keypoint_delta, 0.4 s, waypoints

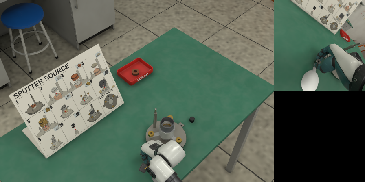R 40 1147 663, 0 100 0, -54 0 84, 13, tips 15 32 124, 24 59 126, 6 61 126, -10 40 62, -21 39 56. Base. Camera 1166, -1 74 67, 100 1 0

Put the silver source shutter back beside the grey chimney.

R499494500493499511508499489t501516496i498493498m500492497r500501496l500501497 B500500500
